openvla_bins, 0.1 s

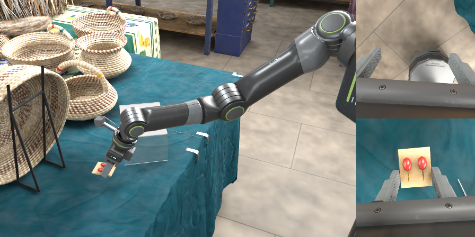R -217 151 1084, -45 68 58, 21 -55 81, 51. L 106 429 647, 0 82 57, -37 -53 76, 110. Camera 1673, 1 -82 -57

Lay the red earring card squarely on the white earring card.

128 127 128 128 127 127 107 128 128 128 128 128 128 255
